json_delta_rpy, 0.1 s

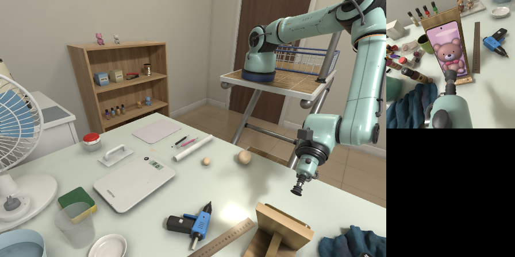R 867 319 129, 87 3 -50, 1 -100 -4, 40. Camera 1268 335 471, -68 -56 -48, -64 77 2

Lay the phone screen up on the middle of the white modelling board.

{"arm": {"position": {"x": 5.9, "y": 0.9, "z": -3.1}}}
